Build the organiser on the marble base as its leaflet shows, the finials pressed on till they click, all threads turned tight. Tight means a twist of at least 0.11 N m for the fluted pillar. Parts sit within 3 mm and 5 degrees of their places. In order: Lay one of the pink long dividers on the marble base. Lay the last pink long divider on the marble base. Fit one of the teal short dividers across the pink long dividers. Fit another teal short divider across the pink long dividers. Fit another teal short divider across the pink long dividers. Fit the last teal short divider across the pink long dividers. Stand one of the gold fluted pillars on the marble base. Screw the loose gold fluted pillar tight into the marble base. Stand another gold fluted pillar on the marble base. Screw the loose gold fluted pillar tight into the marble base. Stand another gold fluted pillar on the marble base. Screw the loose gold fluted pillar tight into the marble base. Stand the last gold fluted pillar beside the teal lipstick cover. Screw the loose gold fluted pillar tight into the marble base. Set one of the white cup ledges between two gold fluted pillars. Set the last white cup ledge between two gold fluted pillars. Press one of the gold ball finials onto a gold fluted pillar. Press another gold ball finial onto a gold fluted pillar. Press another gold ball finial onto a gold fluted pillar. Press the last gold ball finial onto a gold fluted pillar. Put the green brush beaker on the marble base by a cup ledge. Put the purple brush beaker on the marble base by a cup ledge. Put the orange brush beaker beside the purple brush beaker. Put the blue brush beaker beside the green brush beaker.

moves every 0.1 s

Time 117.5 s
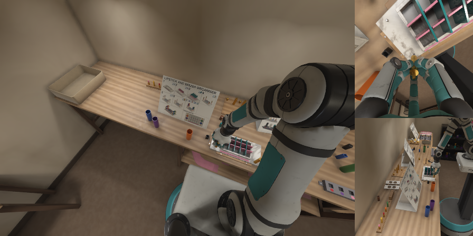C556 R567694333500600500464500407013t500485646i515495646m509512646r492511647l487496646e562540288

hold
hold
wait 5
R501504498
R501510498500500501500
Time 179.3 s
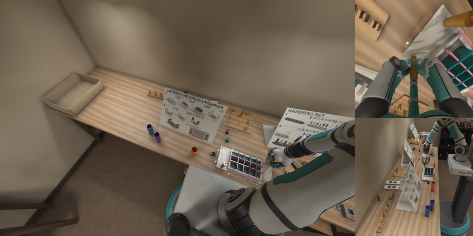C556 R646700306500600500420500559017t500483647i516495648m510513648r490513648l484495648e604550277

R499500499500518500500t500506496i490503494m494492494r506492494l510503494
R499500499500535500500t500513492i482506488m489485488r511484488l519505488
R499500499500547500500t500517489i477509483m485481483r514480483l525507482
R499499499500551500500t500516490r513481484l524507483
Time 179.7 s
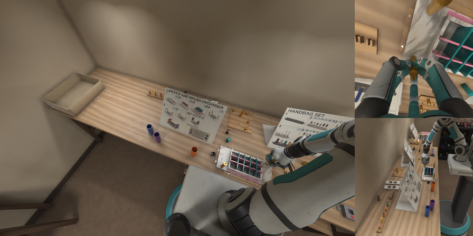C556 R646701306499600500455500589013t500484646i514495646m509511646r492512646l485495647e604550277

R499499499500552500500i478508485m486482485r513481485l524506484
R499498499500552500500
R499498499500551500500
R499498499500551500500
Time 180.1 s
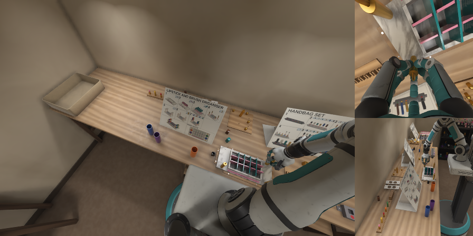C556 R646701306500600500530500595013t500485646i514495646m509511646r492512646l485496646e604550277

R499498498499551500500
R499498498499552500500
R499498499500552500500
R499498499500551500500
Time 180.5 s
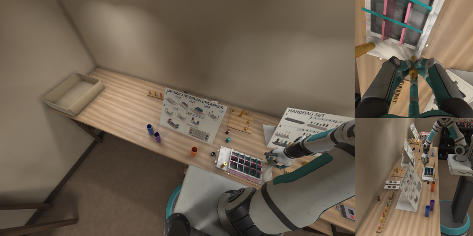C556 R646701306500600500588500547013t500485646i514495646m509511646r492512646l485496646e604550277

R499498498500551500500
R498498499500552500500t500515491i478508485r512480485l524504484
R498498499500552500500
R498498499500551500500
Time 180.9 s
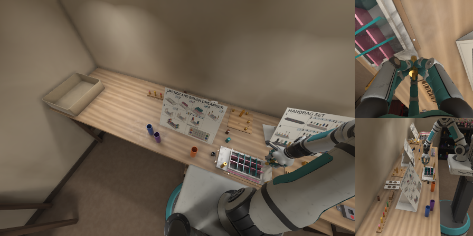C556 R646701306500600500596500473013t500485646i514495646m509511646r492512646l485495646e604550277

R498498499500551500500
R498498499500551500500
R498498499500551500500
R498498499499552500500
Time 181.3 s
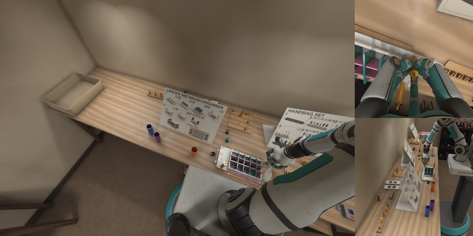C556 R646701306500600500551500414013t500485646i514494646m510511646r493512646l485496646e604550277

R499498499499552500500i479510484m484484485r510479485
R499498500500552500500
R499498500500552500500i479513484m481486485r507478486l524501485
R499498499500542500500i480515485m479487485r505477486l525497485
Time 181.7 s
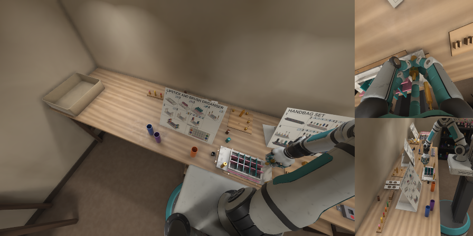C556 R646701306500600500476500403014t500485646i512490646m513508646r497514645l485501646e604550277

R499497499500522500500i482518485m478489486r502476486l525493485
R499497499i483520486m476491486r500475486l526489485
Rt500516491i484521486m476492486r499474486l527487484
Ri485522486m475493487r498474486l527485484
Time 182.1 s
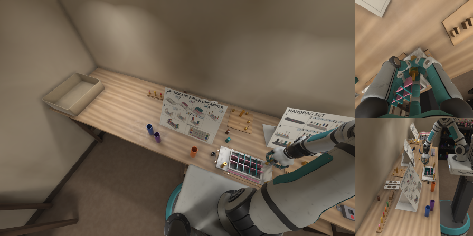C556 R646701306499600500458500409013t500485646i511490645m513506645r498514645l485502645e604550277

R499497499500504500500t500509495i489509492m489493493r503486492l517496491
R499497499500512500500t500501499i499501499m499500499r500499499l502500499
R499497500500517500500t500499500i500499500m500501500r499500500l499500500
R499498500500519499500i500501500m499502500r498500500
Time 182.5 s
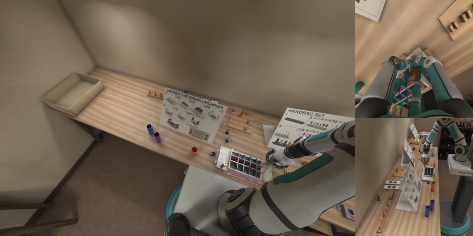C556 R646701306499600500446500416017t500483646i512488646m515506645r499516645l484503646e604550277

R499493499500516499500t500500499i500501499m499502500r498500500
R499482499500508500500t500499499i501500499m499502500r498500500l499498500
R499474500t500496500i503499499m501504500r497503500l496497500
R499473500t500492500i509501500m503510500r492505501l492493500
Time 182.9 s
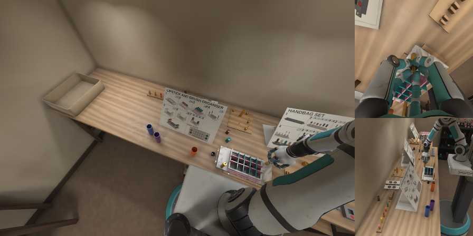C556 R646694306500600500434500425019t500481646i514488645m515509645r496517645l482501646e600546275

R500480499t500494501i509502501m501510501r491504501l494493501
R500490499i507503501m500508501r492502501l496494501
Rm499504501
Rl499498500
